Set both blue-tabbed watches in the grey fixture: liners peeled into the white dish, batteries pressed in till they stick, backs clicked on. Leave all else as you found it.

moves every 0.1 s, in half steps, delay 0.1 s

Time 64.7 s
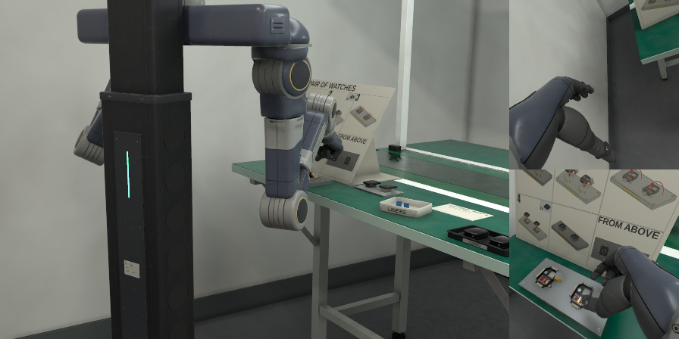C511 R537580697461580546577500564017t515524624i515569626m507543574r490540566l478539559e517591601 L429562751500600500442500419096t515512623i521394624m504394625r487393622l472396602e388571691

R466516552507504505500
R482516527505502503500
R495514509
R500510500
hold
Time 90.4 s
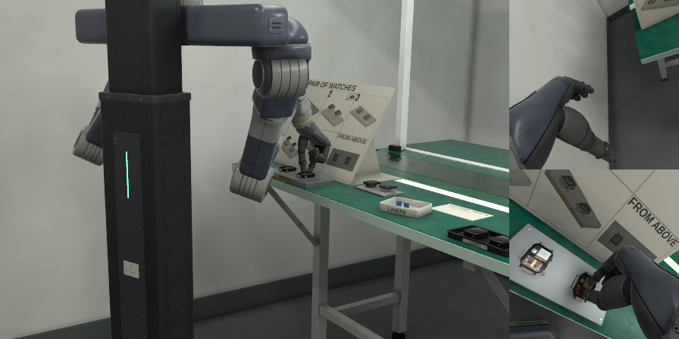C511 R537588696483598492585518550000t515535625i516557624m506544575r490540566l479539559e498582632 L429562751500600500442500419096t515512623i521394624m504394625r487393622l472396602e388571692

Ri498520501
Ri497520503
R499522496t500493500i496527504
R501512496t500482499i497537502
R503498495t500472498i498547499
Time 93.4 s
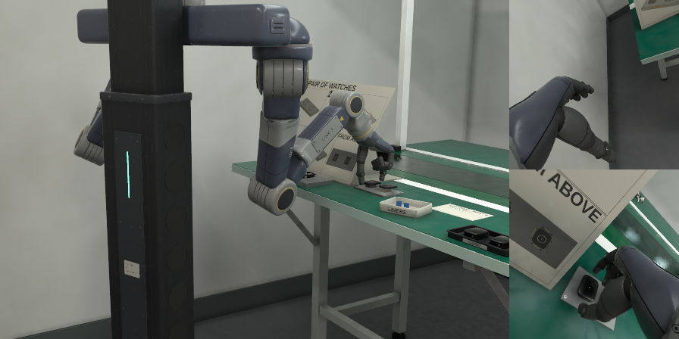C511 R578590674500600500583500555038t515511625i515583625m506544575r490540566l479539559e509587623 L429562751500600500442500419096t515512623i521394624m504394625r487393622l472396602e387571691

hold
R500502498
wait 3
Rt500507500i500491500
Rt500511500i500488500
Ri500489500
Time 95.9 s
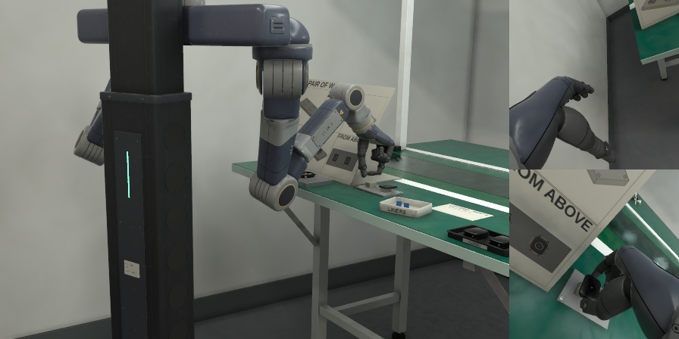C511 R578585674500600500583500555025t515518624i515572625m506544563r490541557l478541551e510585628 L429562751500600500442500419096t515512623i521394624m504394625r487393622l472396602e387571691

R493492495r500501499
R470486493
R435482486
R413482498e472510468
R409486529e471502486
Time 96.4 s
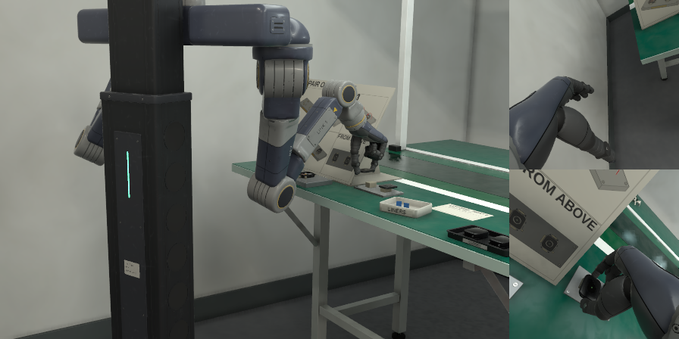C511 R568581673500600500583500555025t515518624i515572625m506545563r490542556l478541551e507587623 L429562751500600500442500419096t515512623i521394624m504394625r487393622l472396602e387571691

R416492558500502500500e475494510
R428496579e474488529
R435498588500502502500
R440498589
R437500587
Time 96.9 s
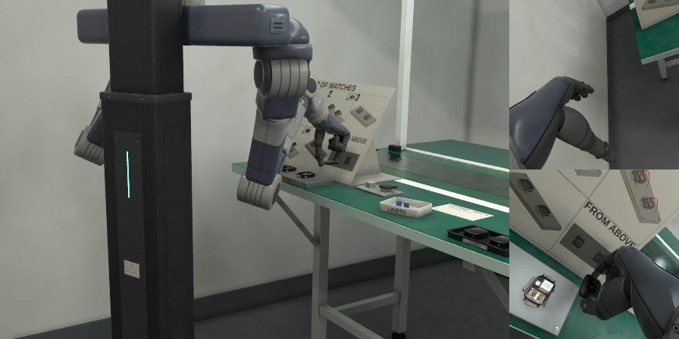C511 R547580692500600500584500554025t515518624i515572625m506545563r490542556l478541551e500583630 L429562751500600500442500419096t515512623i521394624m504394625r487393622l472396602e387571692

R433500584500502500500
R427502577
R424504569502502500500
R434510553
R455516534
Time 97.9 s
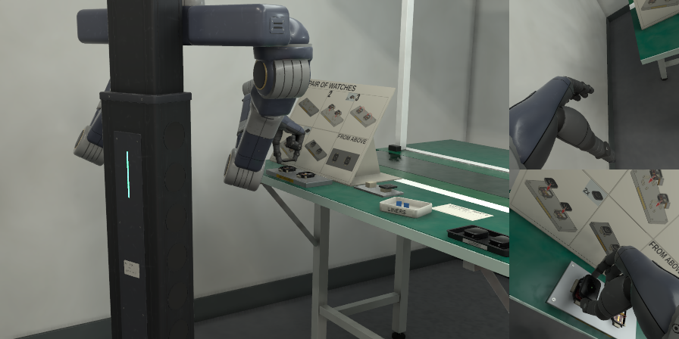C511 R523584717500600500585500552025t515518624i515572625m506545563r490542556l478541551e493577638 L429562751500600500442500419096t515512623i521394624m504394625r487393622l472396602e387571691

hold
hold
hold
R501498496t499509499r500501500
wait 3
R500504498
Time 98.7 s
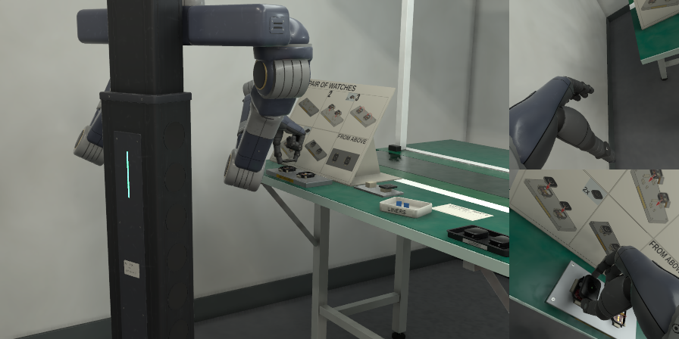C511 R524584717500600500585500553025t514518625i515572625m506545563r490543556l478541551e493577638 L429562751500600500442500419096t515512623i521394624m504394625r487393622l472396602e387571691

R498510498500498500500
R499514496
R499512496
R500510498
R500510498t501510499
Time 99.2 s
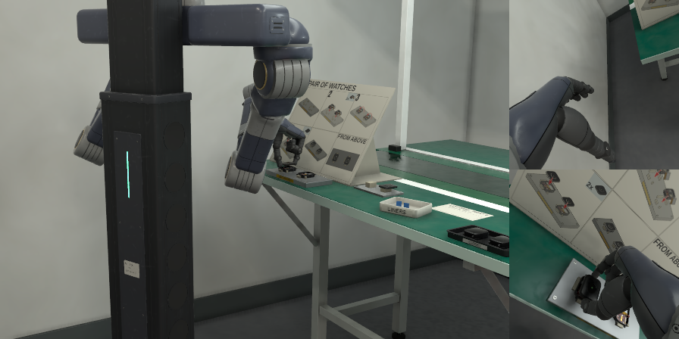C511 R523587717500600500585500553025t514518625i515572625m506545563r490543556l478541551e493578636 L429562751500600500442500419096t515512623i521394624m504394625r487393622l472396602e387571691

R502506498
R500504498
Re492498499
R500500498
hold
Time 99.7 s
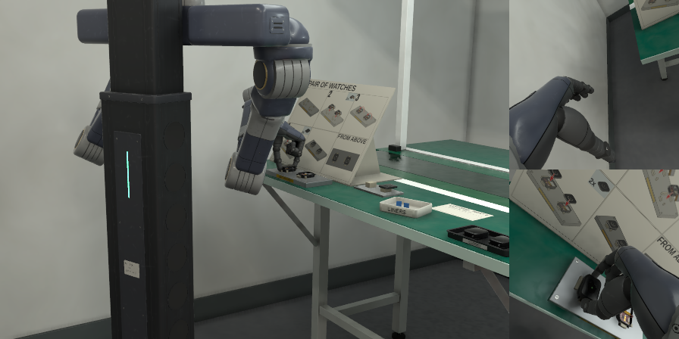C511 R523589717500600500585500553025t514519625i515573625m506545563r490543556l478541551e493578636 L429562751500600500442500419096t515512623i521394624m504394625r487393622l472396602e387571691

hold
Rt501504499i501495499
Rt500501500i500501500
Rt500499500i500502500
Rt500497500i500503500
Rt500496500i500503500
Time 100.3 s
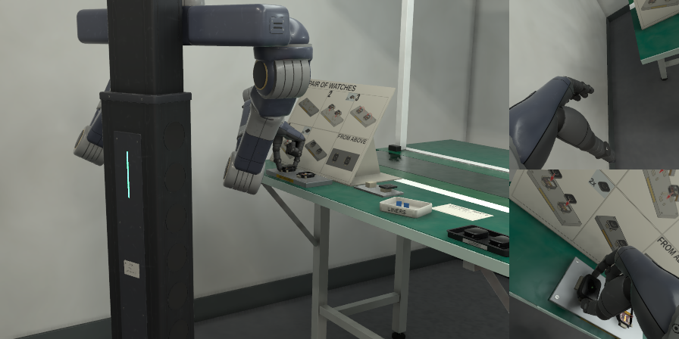C511 R523589717500600500585500553027t514518625i515575625m506545563r490543556l478541551e493578636 L429562751500600500442500419096t515512623i521394624m504394625r487393622l472396602e387571692

Rt500496500i500503500
Rt500496500
Rt500498500
Rt501499500m500499503r500499502l500499501
R502494498t501501500m500499507r500497504l500499503
R501488496i500501500m500498507r500498506l501497504
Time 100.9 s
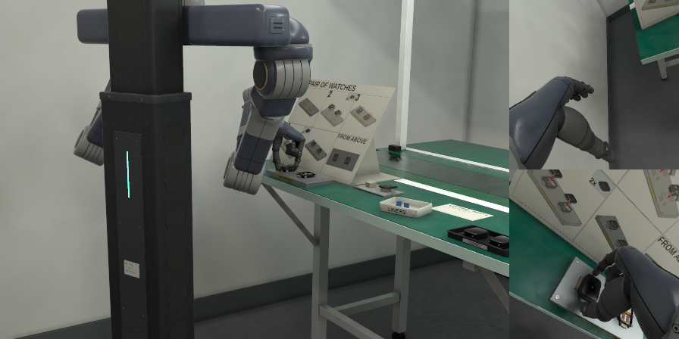C511 R523589717500600500585500553033t514513625i515578625m506544565r490542557l478541552e493578636 L429562751500600500442500419096t515512623i521394624m504394625r487393622l472396602e387571692

R501480494m500500506r500499505l501499505
R503478493t501501500m500500505r500500504
R503480493r500500504l500500503
R501484494r500500502
Rr500500502l500500502
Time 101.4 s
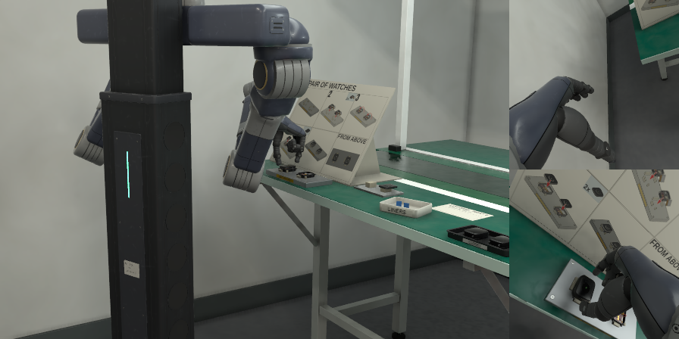C511 R524584716500600500585500553032t515514625i515579625m506543574r490540565l479539558e492577637 L429562751500600500442500419096t515512623i521394624m504394625r487393622l472396602e387571692

hold
hold
Rt500509500i500492501
Rt500512500i500488501
R500498500t500512500i501488500
Rt500511500
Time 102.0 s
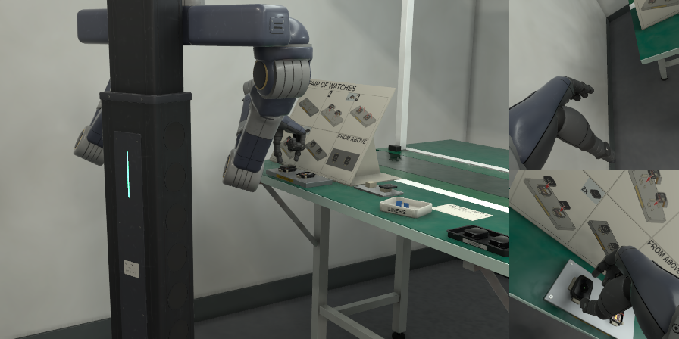C511 R524584716500600500585500553019t515523625i515570626m507543574r490540566l478539559e492577638 L429562751500600500442500419096t515512623i521394624m504394625r487393622l472396602e387571692

R502498498t500504500i501493500
Rt500504500i500495500
Rt500504499i500495499
Rt501513496i502488496m500500498r500500498l501500498
Rt500501500i500499500m499500500r500499500l501500500
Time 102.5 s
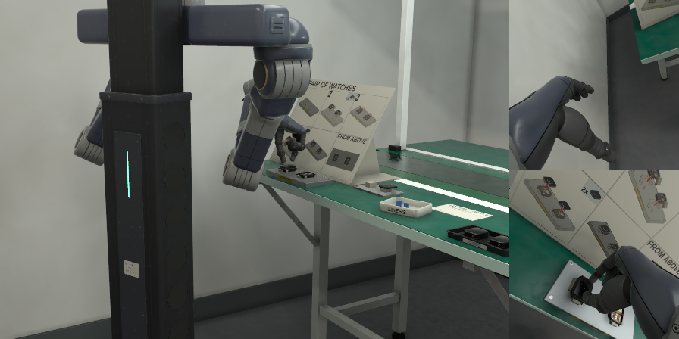C511 R524584716500600500585500553005t515532624i516560625m507543574r490540566l478539559e492577638 L429562751500600500442500419096t515512623i521394624m504394625r487393622l472396602e387571692

R500498498i499503501m500500501r500500501l500500501
R500498500r500500501
R498500500
hold
R500502500
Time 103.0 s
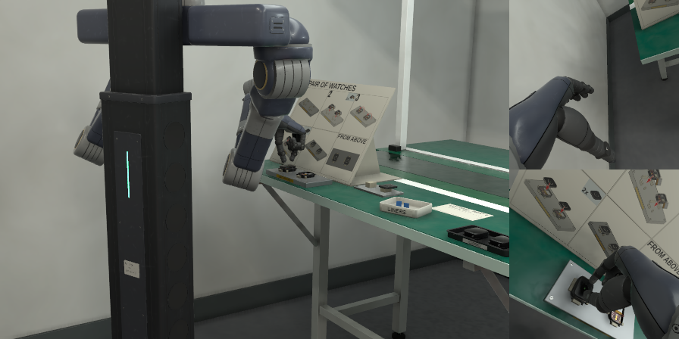C511 R524584716500600500585500553005t515532625i515561625m507543575r490540566l478539560e492577638 L429562751500600500442500419096t515512623i521394624m504394625r487393622l472396602e387571692

R500504500
R500506498
R499510496
R502512498
R502514498
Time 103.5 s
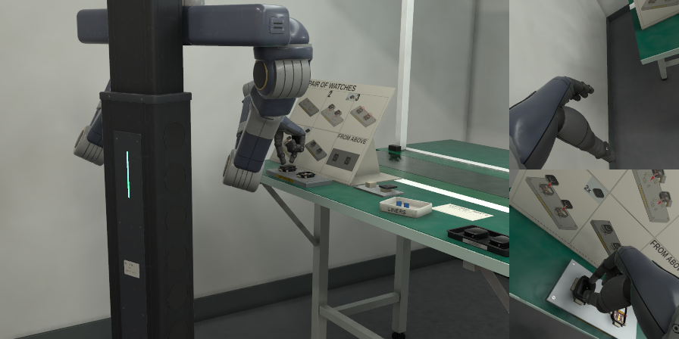C511 R523586716500600500585500553005t515532625i515561625m507543575r490540566l478539560e492577637 L429562751500600500442500419096t515512623i521394624m504394625r487393622l472396602e387571692

R502514498
R500520498
R500524498
R499530496t500501500
R502536498
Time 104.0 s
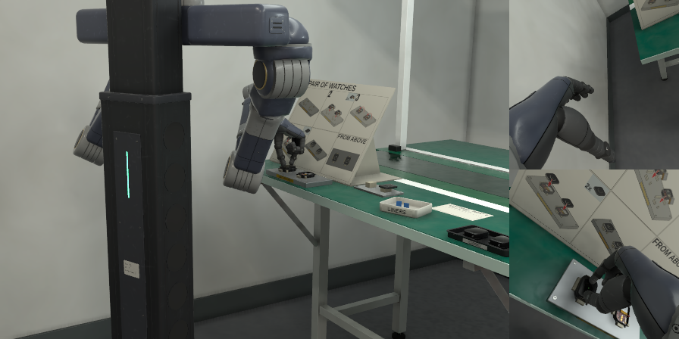C511 R523587717500600501585499553005t514532624i515561625m507543575r490540566l478539560e493578636 L429562751500600500442500419096t515512623i521394624m504394625r487393622l472396602e388571691

R502542498
R504548497t502500500
R504550497
hold
Rt501503500i500498500m500500499
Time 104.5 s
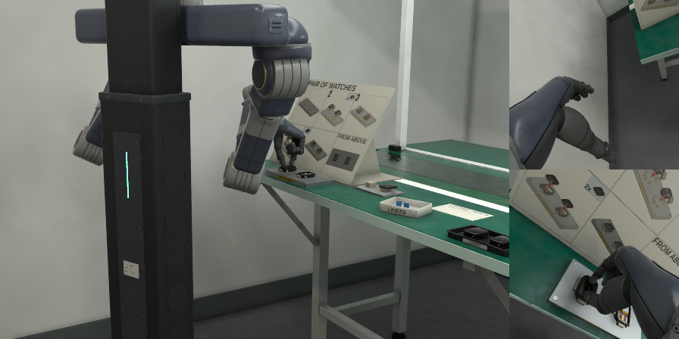C511 R523587717500600503585498553005t514532624i516561625m507543574r490540566l478539560e493578636 L429562751500600500442500419096t515512623i521394624m504394625r487393622l472396602e388571691

R502550498t502508498i501493498m500500497r500500498l501500498
Rt502514496i502487496r500500497
Rt503517495i503485495m500500497r500500497l501500497
Rt503517495i503485495m500500497r500500497l501500497
R506540497t503513497i501491497l500500499
R506524497t502499500i499505500m500500501r500500501l500500501
R514500484t500478502i498522502m500499503l500500503
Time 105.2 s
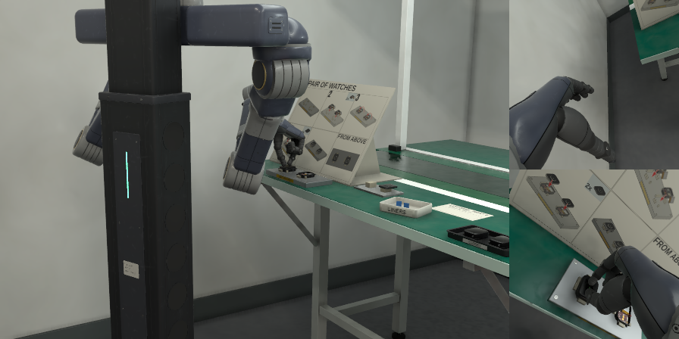C511 R523587717500600502585499553000t514538622i516555623m507544570r490540562l479539556e493578636 L429562751500600500442500419096t515512623i521394624m504394625r487393622l472396602e388571692

R537474464t501472502i498527502m500499503r500501503l500500503
R558458444t500472501i499527501m499500502r500500502
R568460432t500488500i500511500m499501502r500500502
R573474423500502500500t500497500i500503500
R574484421i500498500e519514479
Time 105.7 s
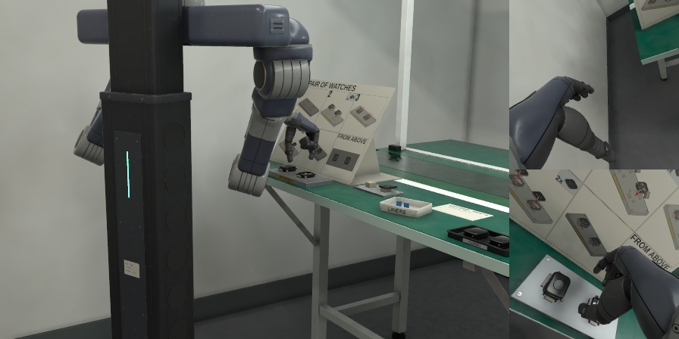C511 R537580705500600500585500553040t515509624i515585625m506543574r490540566l479539559e498581634 L429562751500600500442500419096t515512623i521394624m504394625r487393622l472396602e387571692

R574492419e518516477
R571496415500502500500i500499500
R571498413
R569498416
R572500417
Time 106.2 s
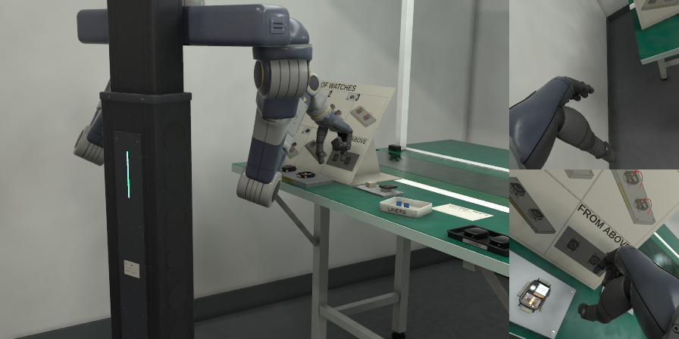C511 R556578682500600500585500552038t515510624i515583625m506544574r490540566l479539559e504585627 L429562751500600500442500419096t515512623i521394624m504394625r487393622l472396602e387571692

R576502421500502498500
R582502430
R590502441
R584506456
R566512471e522490523
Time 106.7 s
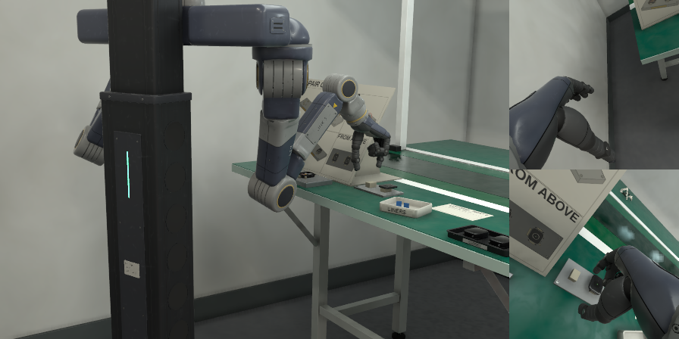C511 R579579664500600500586500551038t515510624i515583625m506544574r490540566l479539559e512585629 L429562751500600500442500419096t515512623i521394624m504394625r487393622l472396602e387571692

R542516483
R519516491
R503512495
R500506498
hold
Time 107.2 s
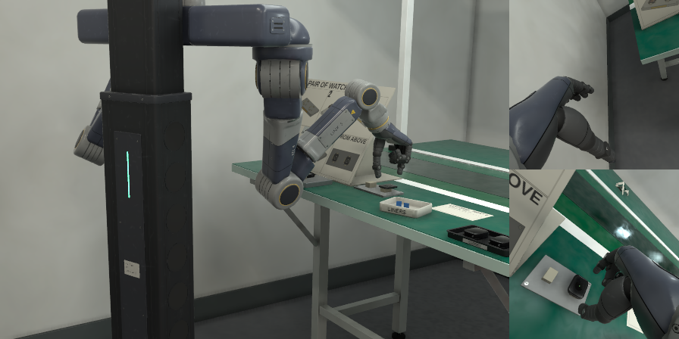C511 R587582661500600500586500551038t515510624i515583625m506544574r490540566l479539559e513585629 L429562751500600500442500419096t515512623i521394624m504394625r487393622l472396602e387571692

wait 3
R500500498
hold
R498500500
hold
R500500498
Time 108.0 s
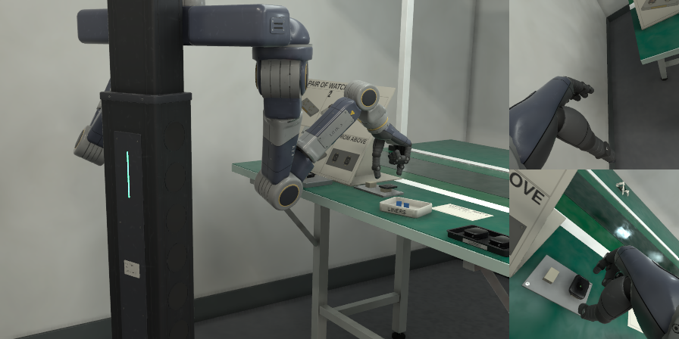C511 R586582661500600500586500551038t515510624i515583625m506544574r490540566l479539559e513585629 L429562751500600500442500419096t515512623i521394624m504394625r487393622l472396602e387571692

hold
R502506500500502500500
R503514506
R501524508500504502500
R501530506500506502500
R502528502
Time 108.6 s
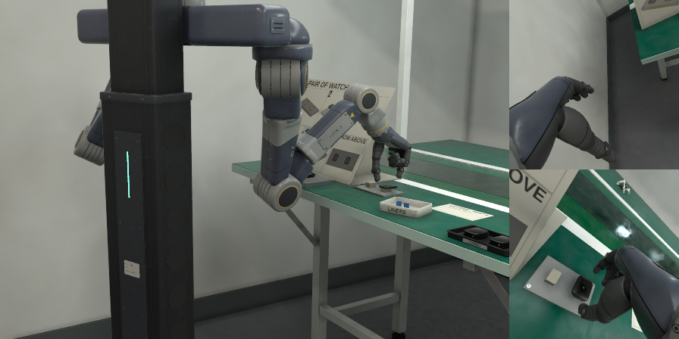C511 R587586663500600500587500549038t515510624i515583625m506544574r490540566l479539559e512586626 L429562751500600500442500419096t515512623i521394624m504394625r487393622l472396602e387571692

R500522500
R500514498
R500508498
hold
hold
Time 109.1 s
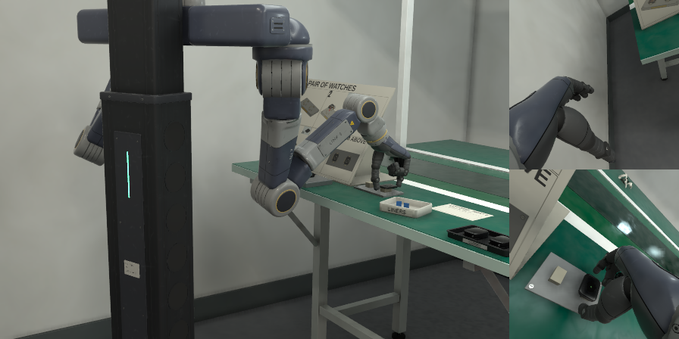C511 R587591663500600500588500548038t515510624i515583625m506544574r490540566l479539559e511587622 L429562751500600500442500419096t515512623i521394624m504394625r487393622l472396602e387571692

R502500498
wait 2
Rt500508500i500491500
Rt500512500i500487500
Rt500512500
Rt500504500i500495500
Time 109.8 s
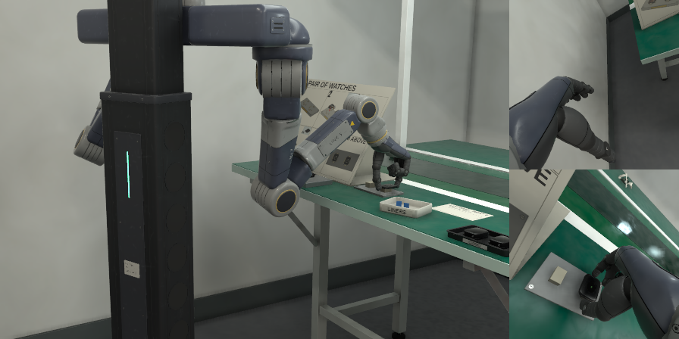C511 R587591663500600500588500548025t515519624i515574625m506544574r490540566l479539559e511587622 L429562751500600500442500419096t515512623i521394624m504394625r487393622l472396602e387571692

Rt500499500
R500500498t501504500i501493499m500500498r500500498l500500498
Rt500506499i501491498m501500497r500500497
Rt501510499i501490499m501500497l501500497
R500498498i501491499m500500497r500500497
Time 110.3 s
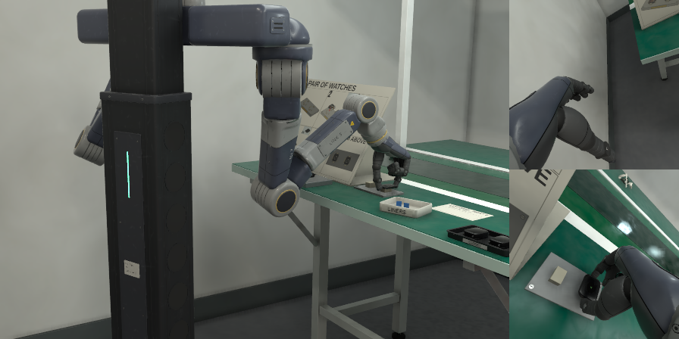C511 R587591663500600500588500548025t515518624i515572625m507544571r490540563l479539557e511587622 L429562751500600500442500419096t515512623i521394624m504394625r487393622l472396602e387571692

R500496498m500500497r500500497l501501497
R500488498m500500497
R500476498m500500497r500500497l500500498
R502472498m500500497l500500498
R502474498m500500497r500501497l500500498
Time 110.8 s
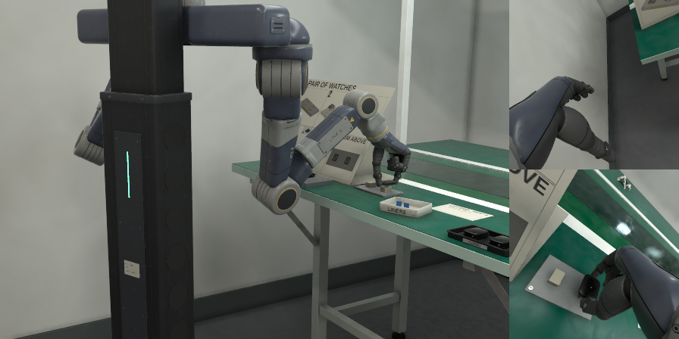C511 R587587663500600500588500548024t515519625i515572626m506544567r491540559l479540554e512586626 L429562751500600500442500419096t515512623i521394624m504394625r487393622l472396602e387571692

R500482498
Rm500501497l500501498
Rr499501499
hold
hold
R496494501r500501499l500501499
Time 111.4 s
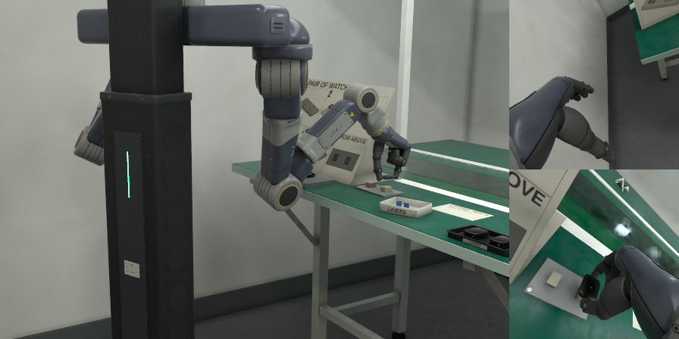C511 R587585663500600500588500548025t515519625i515572626m506545563r490542557l479541551e513585628 L429562751500600500442500419096t515512623i521394624m504394625r487393622l472396602e387571692

R487486506
R461474525
R434468541
R417470552500498500500e469494509
R412476555e465494508
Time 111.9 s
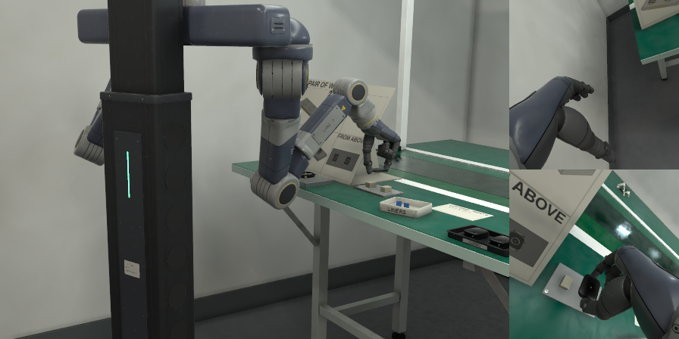C511 R576579670500600500588500548025t515519625i515572626m506545563r490542556l478542550e509584630 L429562751500600500442500419096t515512623i521394624m504394625r487393622l472396602e387571692

R412486555500498500500
R412496555500498500500
R412502557500496500500
R412508557
R416516554500498502500
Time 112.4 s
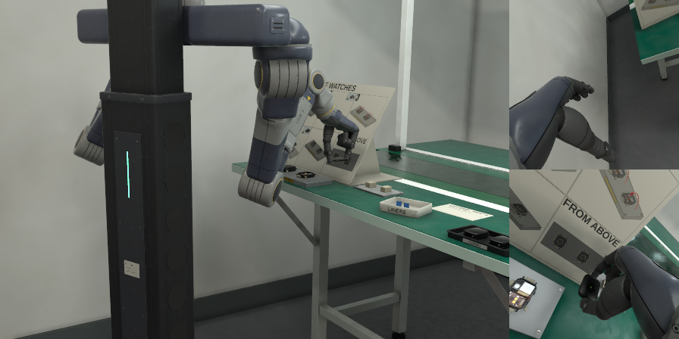C511 R552577686501600500586499551025t515519625i515572626m506545563r490542556l478542550e501584629 L429562751500600500442500419096t515512623i521394624m504394625r487393622l472396602e387571692

R423522549500498502500
R445526533
R468526517
R487520506
R496510501
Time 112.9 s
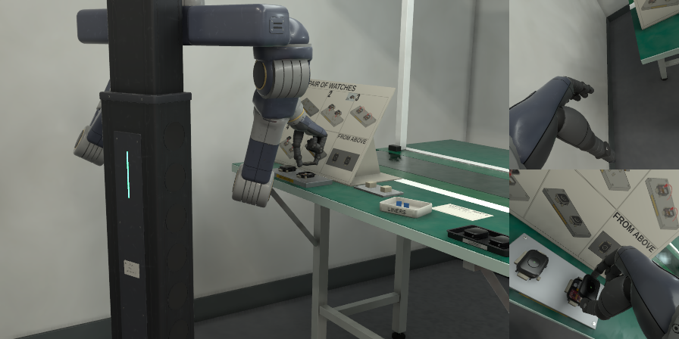C511 R536584696500600500586500551025t515519625i515572626m506545563r490542556l478542550e498584626 L429562751500600500442500419096t515512623i521394624m504394625r487393622l472396602e387571692

hold
R502500498
hold
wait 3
R500504498
R500510498
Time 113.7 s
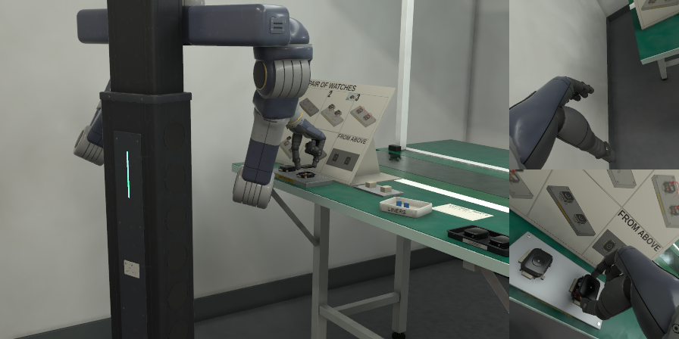C511 R536584696500600500586500551025t515519625i515572626m506545563r490542556l478542550e498585626 L429562751500600500442500419096t515512623i521394624m504394625r487393622l472396602e387571692

R500514498
R500514498
R500512498
R500508498
R501506496
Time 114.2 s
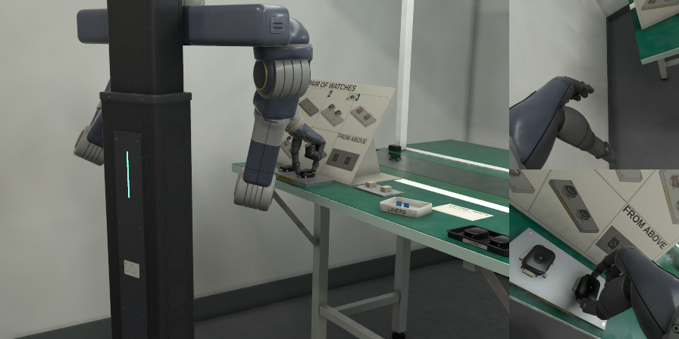C511 R536588696500600500586500551025t515519625i515572626m506545563r490542556l478542550e499586623 L429562751500600500442500419096t515512623i521394624m504394625r487393622l472396602e387571692

R501504496
R500502498
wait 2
Rt500504499i500496499
Rt501500500i501500500
Rt500498500i500502500
Rt500497500i500503500
Rt500497500i500504500
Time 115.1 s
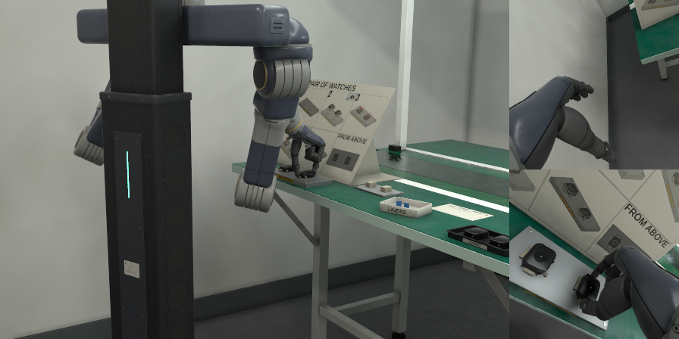C511 R536589696500600500586500551027t516517625i515573626m506545563r490542556l478542550e499586623 L429562751500600500442500419096t515512623i521394624m504394625r487393622l472396602e388571692

Rt500496500i500506500m500499503r500499502l500499501
Ri500506500m500500506r500497503l501498505
Rm500500506r500499506l500499504
R502496498t500501500i500501500m500500506r500499504l501498504
R502494498t500502500i500499500m500499505r500500503l500499504
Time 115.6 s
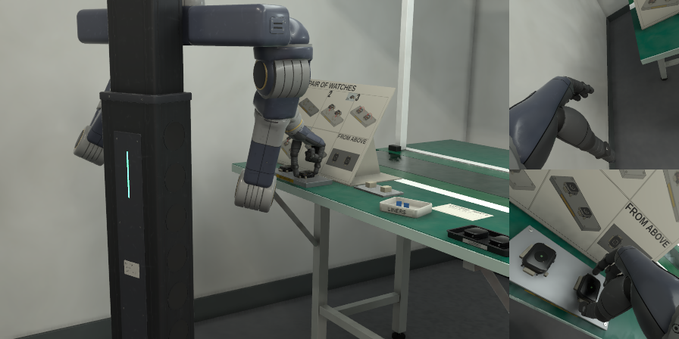C511 R536589696500600500586500551035t515513625i515580625m506544569r490540561l478540555e499586623 L429562751500600500442500419096t515512623i521394624m504394625r487393622l472396602e387571692

R499490496m500499504r500500502l501499504
R499482494m500500503r500500502l500500503
R501478494r500500502e488492512
R501480496r500500502l500500501
R501486496r500500502
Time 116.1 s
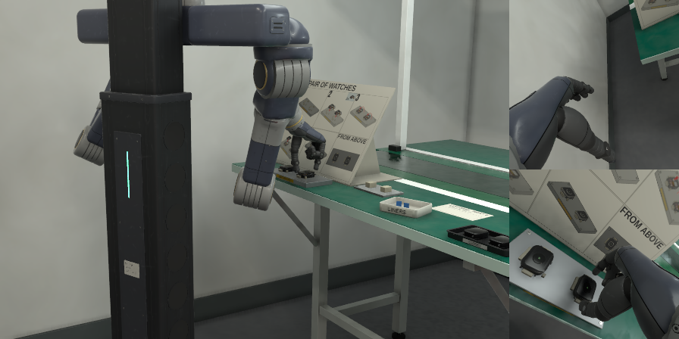C511 R536585696500600500586500551032t515515625i515579625m506544574r490540564l478539559e498584625 L429562751500600500442500419096t515512623i521394624m504394625r487393622l472396602e388571691

R502492498
hold
hold
hold
Rt500508500i500492500
Rt500512500i500488500
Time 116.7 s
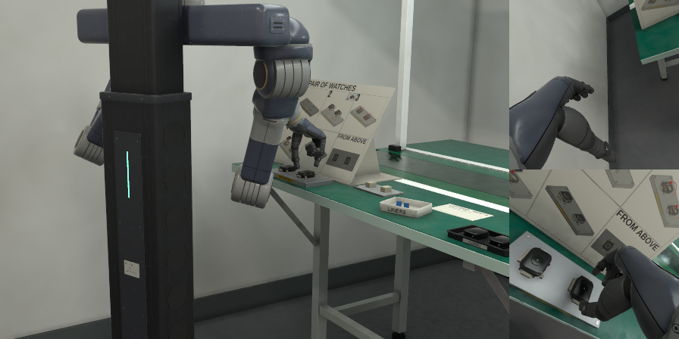C511 R536584696500600500586500551030t515516625i515578626m506544574r490540566l479539559e497584626 L429562751500600500442500419096t515512623i521394624m504394625r487393622l472396602e388571691

Rt500512500i500488500
Rt499511500i500488500
Rt500503499i500495499
Rt501513496i502485496m500500498r500500498l500500498
Rt500502500i500499500m499500500r500500501l501500500
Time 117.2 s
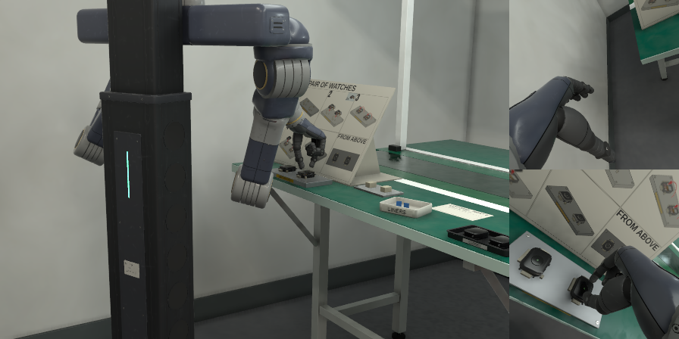C511 R536584696500600500586500551006t515531623i516560624m507544574r490540565l478539559e497584626 L429562751500600500442500419096t515512623i521394624m504394625r487393622l472396602e388571691

Rt501510497i502490497m500500499r500500499l500500499
Rt499496502i499505502m500500501r500500501l500500501
Rt500503499i500497499
R500498498t501511496i502490496m500500497r500501498l500501498
Rt499498501i499504501m500500501r500500501l501500500
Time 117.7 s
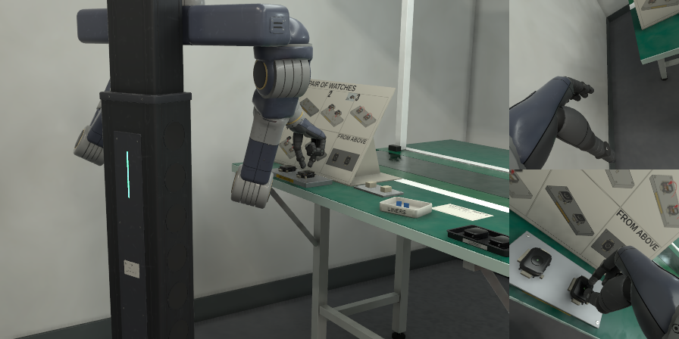C511 R536584696500600500586500551000t516538622i517554623m506544573r490540565l478539559e497584626 L429562751500600500442500419096t515512623i521394624m504394625r487393622l472396602e388571691

R498498500t499494502m500500501
hold
R498500500i499503501l500500501
R500504500
R500506498
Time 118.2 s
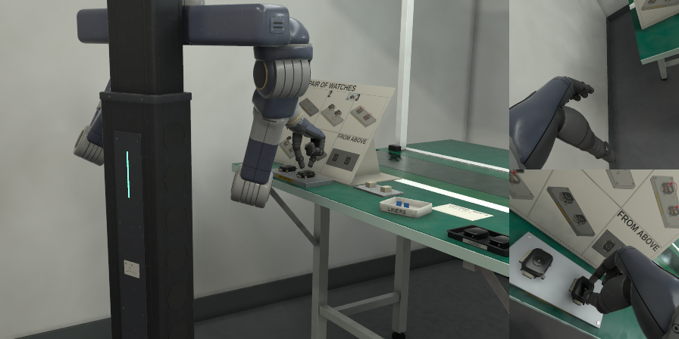C511 R536584696500600500586500551005t515533624i515561626m506544574r490540566l479539560e497584626 L429562751500600500442500419096t515512623i521394624m504394625r487393622l472396602e388571691

R500506498
R500508498
R502514498
R502516498
R499514496
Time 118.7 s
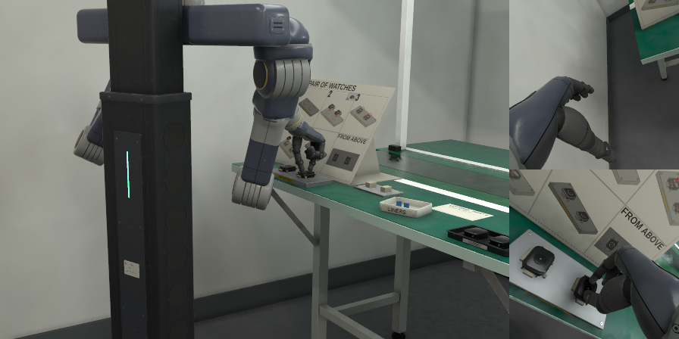C511 R536586696500600500586500551005t515532624i515561625m506544574r490540566l479539560e498585624 L429562751500600500442500419096t515512623i521394624m504394625r487393622l472396602e388571691

R499520496
R502526498
R502532498
R500538498t501500501
R500540498
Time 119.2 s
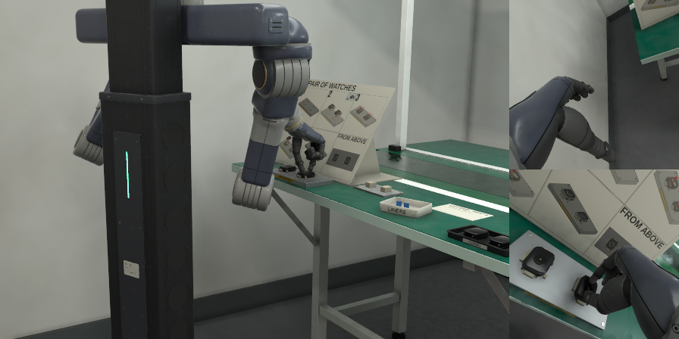C511 R536587696500600502586498551005t514533624i515561625m506544574r490540566l479539560e499585623 L429562751500600500441500419096t515512623i521394624m504394625r487393622l472396602e388571691

hold
hold
hold
R502528498t502489501i500509500
R501510496t502478500i500520499
R495480485t502465499i500532498
